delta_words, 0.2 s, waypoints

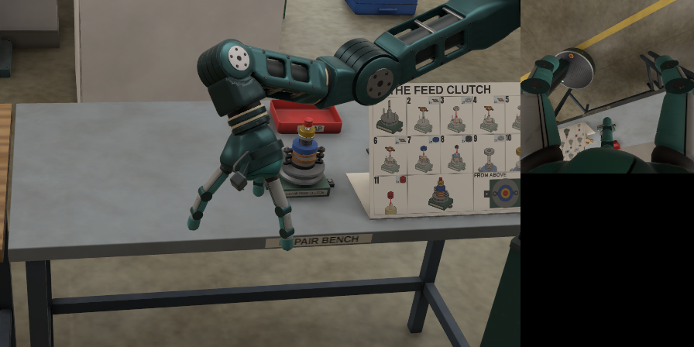R 52 772 1111, 0 100 0, -73 0 68, 148, tips 0 -84 153, 73 42 153, -73 42 153. Base. Camera 1087, 5 53 85, 100 -9 0

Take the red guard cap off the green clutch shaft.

R right 1 up 1 near 1 tipaway 0 B584500500
